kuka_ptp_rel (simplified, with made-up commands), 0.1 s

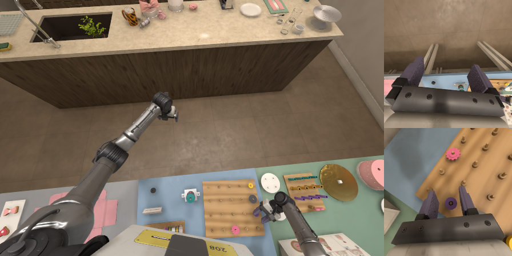R joints -15 39 -19 62 73 -89 22, 80 -413 80, -61 51 -60, 64 77 0, 45. L joints 32 21 -38 79 34 -94 30, 543 202 273, 0 0 -100, 0 -100 0, 94. Torso joints 680. Base. Camera 215 8 1003, 36 5 -93, 15 -99 0

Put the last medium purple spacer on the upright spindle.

R: PTP_REL {A1 0.64, A2 -0.47, A3 -0.29, A4 -1.30, A5 -0.28, A6 0.22, A7 -0.64}
